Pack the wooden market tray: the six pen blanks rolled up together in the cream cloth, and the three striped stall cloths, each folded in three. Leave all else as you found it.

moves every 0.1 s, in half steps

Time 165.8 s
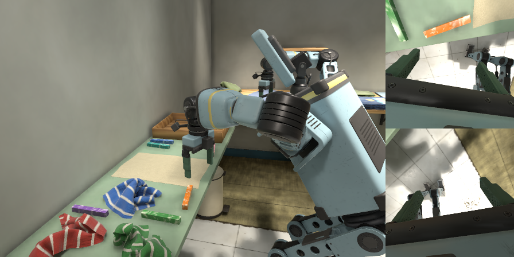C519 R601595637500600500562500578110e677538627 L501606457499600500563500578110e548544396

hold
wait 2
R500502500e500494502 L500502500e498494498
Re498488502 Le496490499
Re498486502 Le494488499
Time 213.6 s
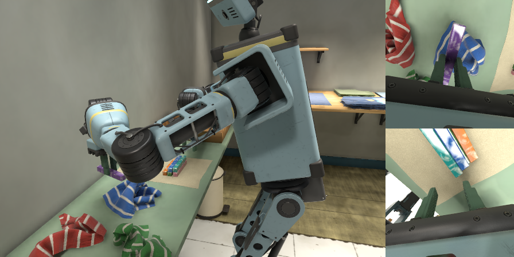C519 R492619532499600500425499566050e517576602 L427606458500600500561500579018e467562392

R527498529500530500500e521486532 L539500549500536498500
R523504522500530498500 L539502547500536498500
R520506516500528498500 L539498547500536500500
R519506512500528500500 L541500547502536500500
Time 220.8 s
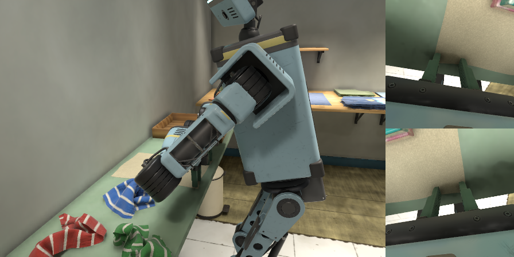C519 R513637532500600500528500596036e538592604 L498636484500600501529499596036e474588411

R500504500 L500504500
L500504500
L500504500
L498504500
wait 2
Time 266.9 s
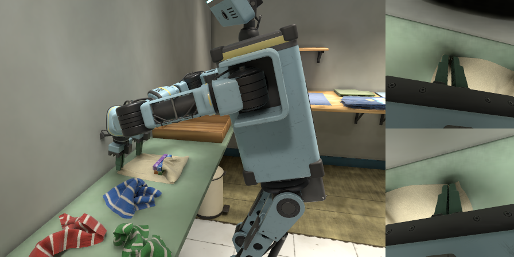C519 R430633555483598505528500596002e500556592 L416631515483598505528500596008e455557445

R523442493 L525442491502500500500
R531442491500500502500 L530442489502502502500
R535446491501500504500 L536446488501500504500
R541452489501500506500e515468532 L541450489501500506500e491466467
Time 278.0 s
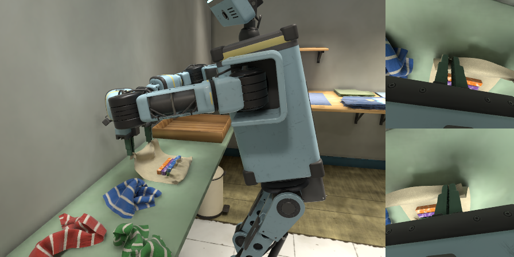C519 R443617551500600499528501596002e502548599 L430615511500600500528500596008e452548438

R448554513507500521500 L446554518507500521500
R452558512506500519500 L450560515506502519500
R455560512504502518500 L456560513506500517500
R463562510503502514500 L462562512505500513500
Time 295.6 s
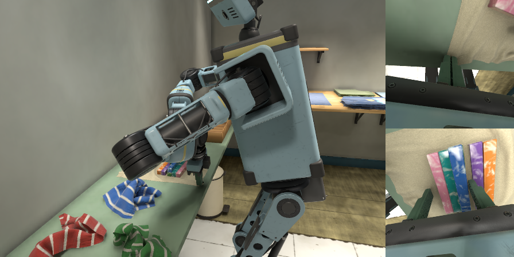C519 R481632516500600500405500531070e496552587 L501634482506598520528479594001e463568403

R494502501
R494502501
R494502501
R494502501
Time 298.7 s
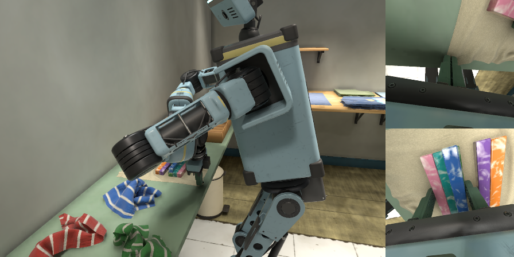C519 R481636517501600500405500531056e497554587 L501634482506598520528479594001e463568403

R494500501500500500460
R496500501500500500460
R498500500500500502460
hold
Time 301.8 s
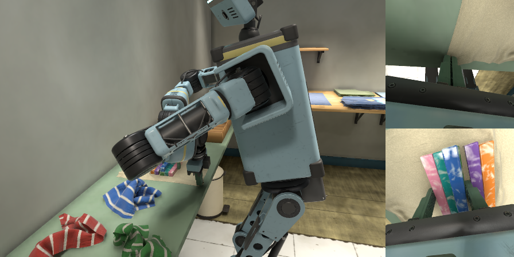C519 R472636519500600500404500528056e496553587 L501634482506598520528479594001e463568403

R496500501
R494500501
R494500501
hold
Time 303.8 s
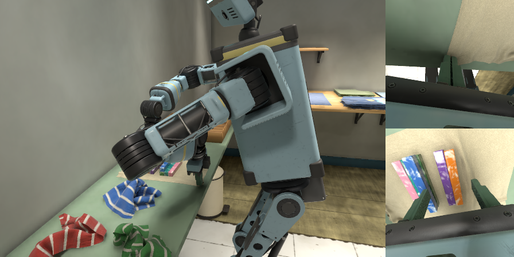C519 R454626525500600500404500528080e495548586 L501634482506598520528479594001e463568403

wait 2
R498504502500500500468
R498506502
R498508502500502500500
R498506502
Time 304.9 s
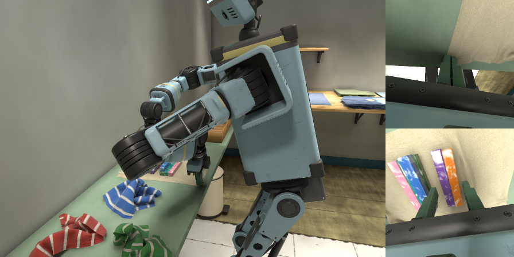C519 R454627526500600500404500529048e495548586 L501634482506598520528479594001e463568403

R500510500e499498496
R500516500
R498518498
R500524500
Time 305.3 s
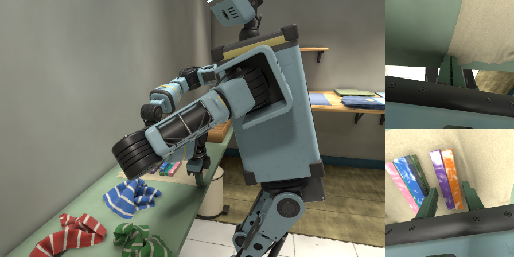C519 R454631526500600500404500528048e495550585 L501634482506598520528479594001e464568403

R498522500
R500518500
R502512500
hold
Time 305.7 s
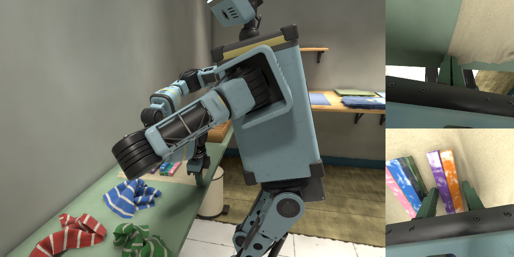C519 R454635526500600500404500528048e495552584 L501634482506598520528479594001e464568403

hold
hold
R498500500500500500460
R498500500500500500460
R500500498500500500460
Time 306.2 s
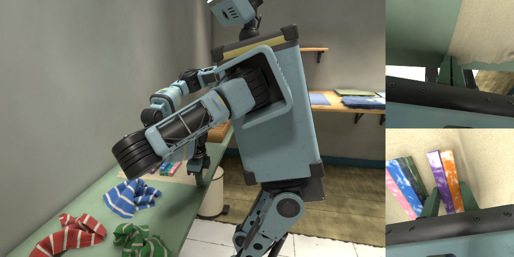C519 R454635526500600500404500528037e495552584 L501634482506598520528479594001e464568403

R500500498500500500463
R500500500
hold
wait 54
R500488500
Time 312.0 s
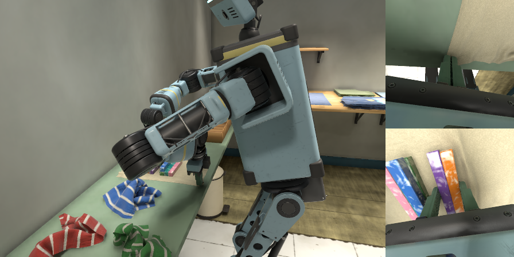C519 R454635526500600500404500528037e495552584 L501634482506598520528479594001e464568403

R500474500
R500462500
R504456499
R508458498
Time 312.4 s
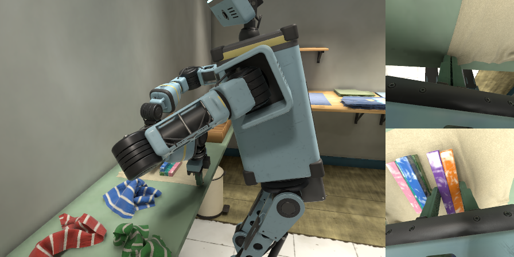C519 R454627525500600500404500529037e495548586 L501634482506598520528479594001e464568403

R517468494
R531482491e500482508
R540492487
R546498484
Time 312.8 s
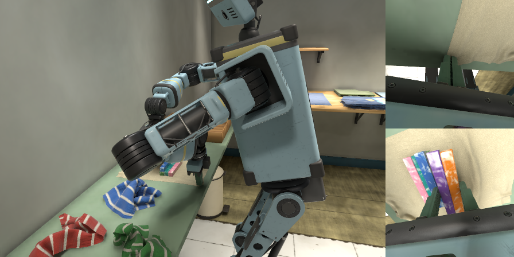C519 R460623523500600500404500529037e495545588 L501634482506598520528479594001e463568403

R546498484
R548498484
R546500484
R538508486
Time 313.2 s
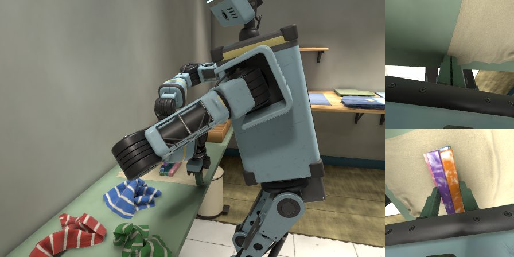C519 R470622520500600500404500529037e496545589 L501634482506598520528479594001e463568403

R529516490
R515520495
R504520499
R500512500
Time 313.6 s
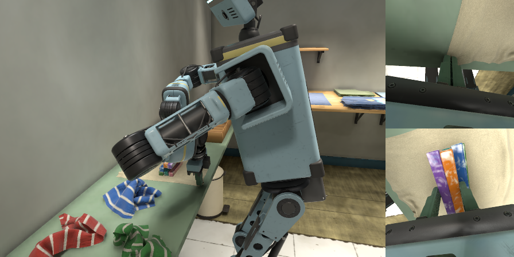C519 R474626518500600500404500529037e496548588 L501634482506598520528479594001e463568403

hold
hold
R500500500
hold
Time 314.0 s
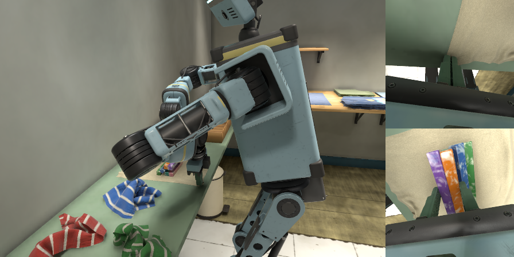C519 R474627518500600500404500529037e496548588 L501634482506598520528479594001e463568403

hold
hold
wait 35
R500494500
R498488500
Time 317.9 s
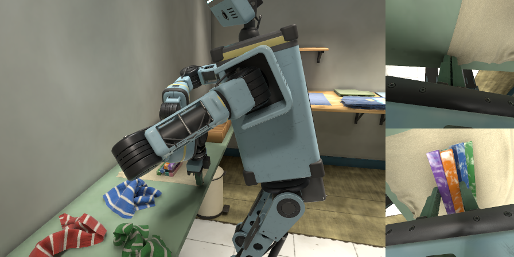C519 R474627518500600500404500529037e496548588 L501634482506598520528479594001e463568403

R490488502e498486498
R484494503
R480500504
R483504506
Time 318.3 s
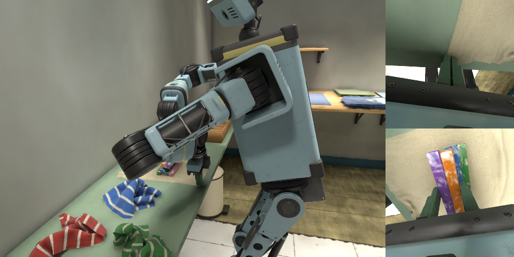C519 R471625519500600500404500529037e495547588 L501634482506598520528479594001e463568403

R489506504
R494508501
R500506500
hold
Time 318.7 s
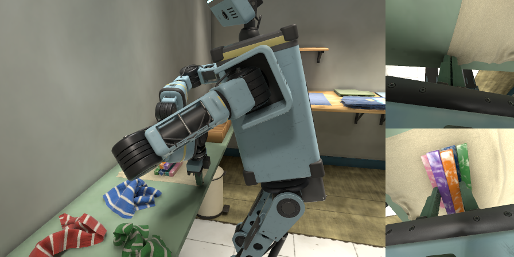C519 R470627520500600500404500529037e495547588 L501634482506598520528479594001e463568403

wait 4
R500500500
R500502500
R500506500
R500506500
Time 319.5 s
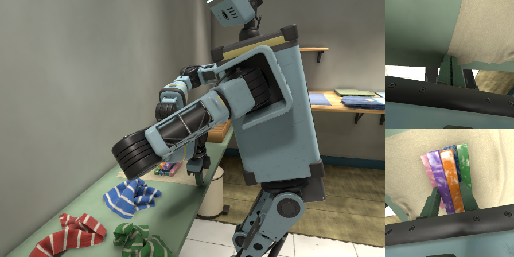C519 R470628520500600500404500529037e496548588 L501634482506598520528479594001e463568403

R500506500
R500506500
R500508500
R502510500
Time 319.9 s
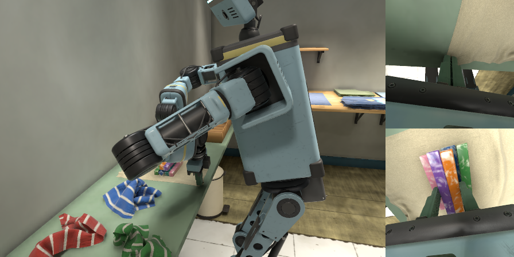C519 R469628520500600500404499529037e496548587 L501634482506598520528479594001e463568403

R502500500
hold
hold
hold
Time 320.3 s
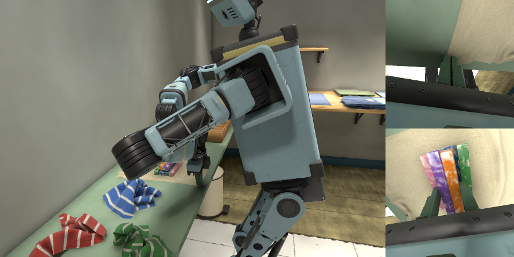C519 R470628520500600500404500529037e496548588 L501634482506598520528479594001e463568403

hold
hold
hold
hold
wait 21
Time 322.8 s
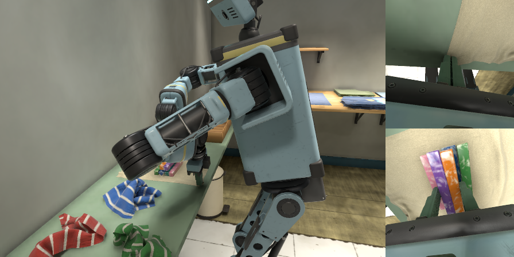C519 R470628520500600500404500529037e496548588 L501634482506598520528479594001e463568403

R500502500
hold
R502504500
hold
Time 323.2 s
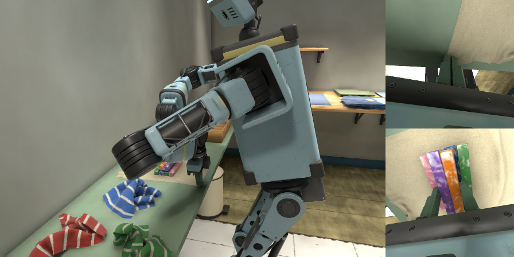C519 R470628520500600500404500529037e496548588 L501634482506598520528479594001e463568403

hold
R500504500
hold
hold
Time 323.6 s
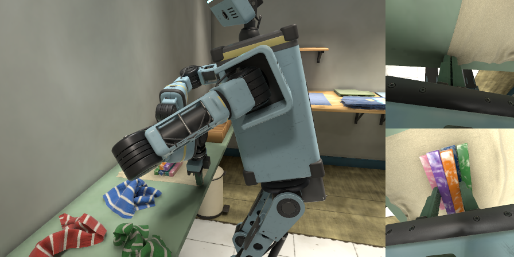C519 R469628520500600500404500529037e496548588 L501634482506598520528479594001e463568403

hold
hold
hold
hold
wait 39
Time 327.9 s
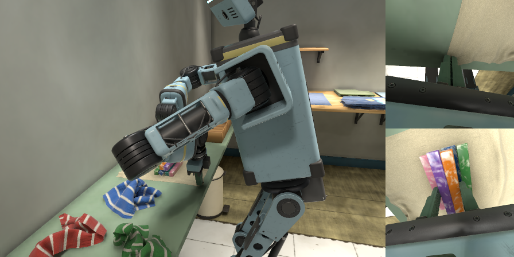C519 R469628520500600500404500529037e496548587 L501634482506598520528479594001e463568403

hold
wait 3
R504502499
hold
R504502499
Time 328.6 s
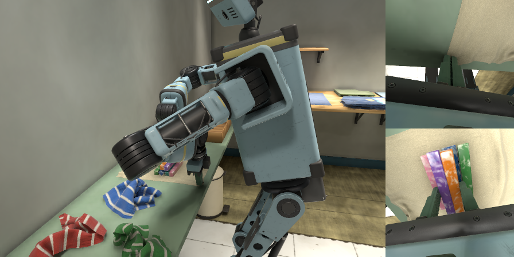C519 R470628520500600500404500529037e496548588 L501634482506598520528479594001e463568403

R504502499
R506502499
R506504499
R504502499
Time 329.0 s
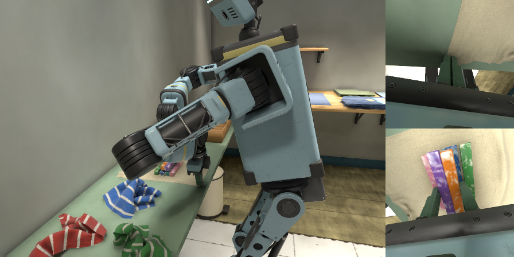C519 R471628519500600500404500529037e496548588 L501634482506598520528479594001e463568403

R504502499
R504502499
R504502499
R504502499
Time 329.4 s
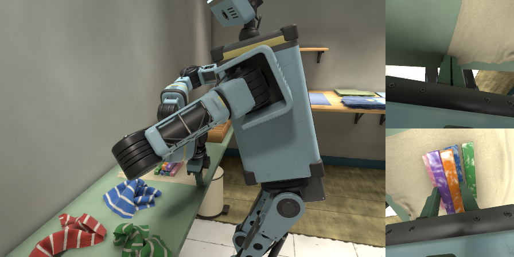C519 R472628519500600500404500529037e496549588 L501634482506598520528479594001e463568403

R504502499
hold
R500502500
hold
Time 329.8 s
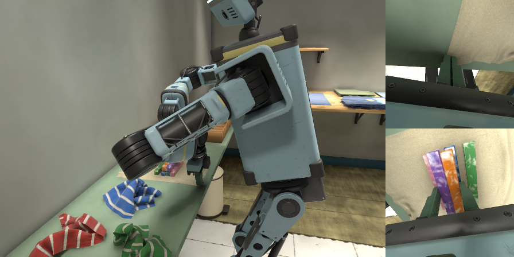C519 R472629519500600500404500529037e496549588 L501634482506598520528479594001e463568403

R500502500
R500502500
R500502500
R500502500
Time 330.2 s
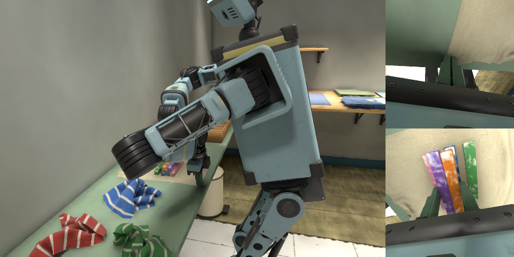C519 R472629519500600500404500529037e496549588 L501634482506598520528479594001e463568403

R500504498
hold
R500500500
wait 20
R502500500
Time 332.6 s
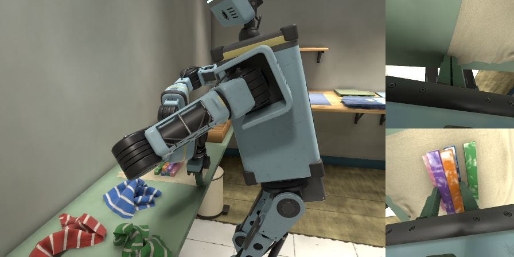C519 R472630519500600500404500529037e496549587 L501634482506598520528479594001e463568403

R504498499
R504498499
R502498500
hold
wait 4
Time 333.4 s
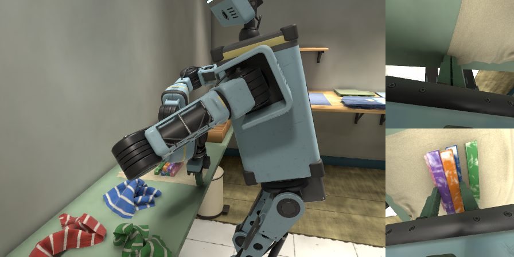C519 R473629519500600500404500529037e496549588 L501634482506598520528479594001e463568403

R502500500500500500540
R502500500500500500540
R500500500500500500540
R500500500500500500540
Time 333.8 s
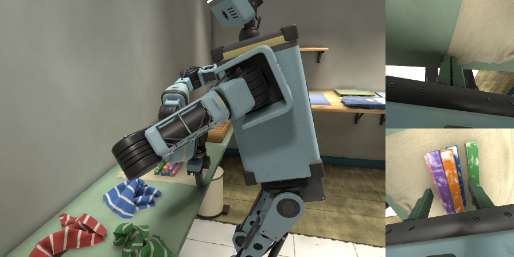C519 R473629519500600500404500529075e496549588 L501634482506598520528479594001e463568403

R500500500500500500534
hold
hold
hold
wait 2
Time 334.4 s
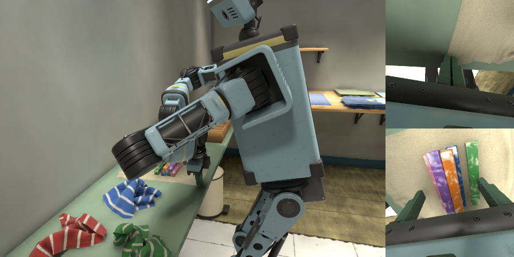C519 R473629519500600500404500529102e496549588 L501634482506598520528479594001e463568403

hold
hold
hold
hold
hold
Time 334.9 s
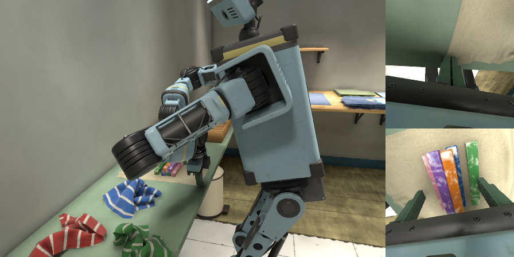C519 R473629519500600500404500529102e496549588 L501634482506598520528479594001e463568403

hold
R494500501
R488502502
R484506503
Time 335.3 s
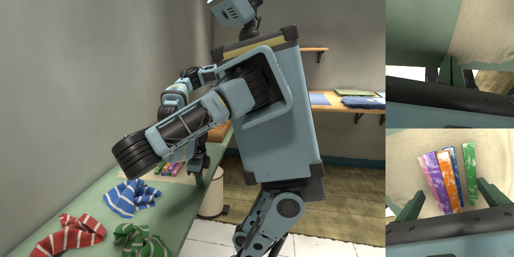C519 R471630519500600500404500529102e496550587 L501634482506598520528479594001e463568403

R484512503
R492518502
R498522500
R500520500
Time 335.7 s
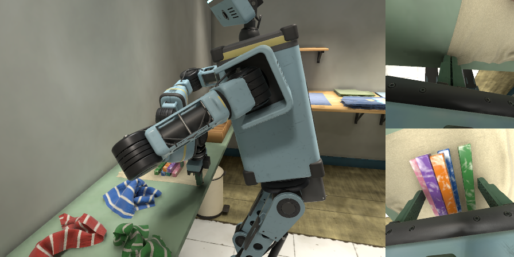C519 R470633519501600500404501528103e496551587 L501634482506598520528479594001e463568403

R500520500
R498520502
hold
hold
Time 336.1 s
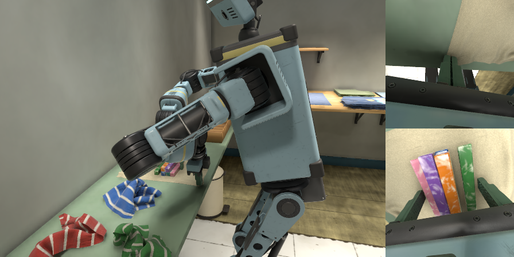C519 R469635520501600500404500528102e496553586 L501634482506598520528479594001e463568403

hold
hold
hold
R500500500500500500496
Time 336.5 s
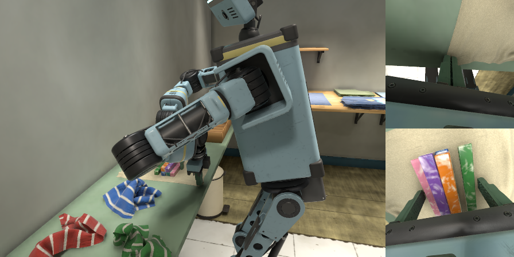C519 R470635520500600500404500528101e496553586 L501634482506598520528479594001e463568403

hold
R500500500500500500496
hold
R500500500500500500496
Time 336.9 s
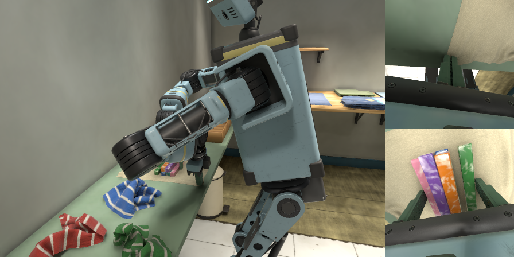C519 R470635520500600500404500528090e496553586 L501634482506598520528479594001e463568403

hold
R500500500500500500496
hold
R500500500500500500496
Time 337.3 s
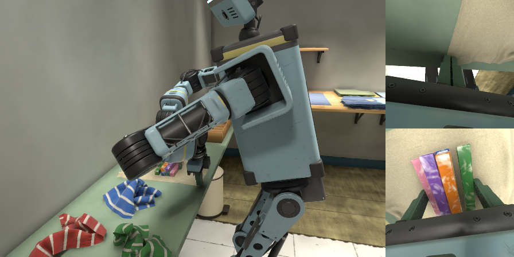C519 R470635520500600500404500528082e496553586 L501634482506598520528479594001e463568403

hold
R500500500500500500496
hold
R500500500500500500496
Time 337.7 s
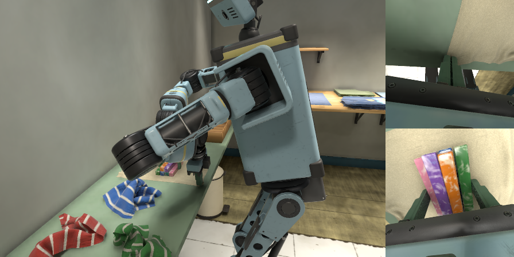C519 R470635520500600500404500528076e496553586 L501634482506598520528479594001e463568403

hold
R500500500500500500496
hold
hold
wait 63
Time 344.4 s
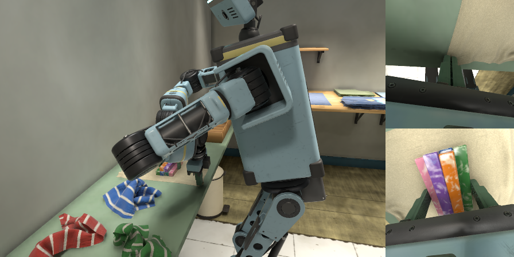C519 R470635520500600500404500528076e496553586 L501634482506598520528479594001e463568403

hold
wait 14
R500500500500500500517
hold
hold
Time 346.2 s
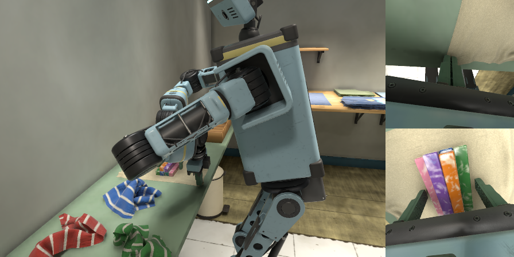C519 R470635520500600500404500528093e496553586 L501634482506598520528479594001e463568403

hold
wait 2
R500498500
hold
hold
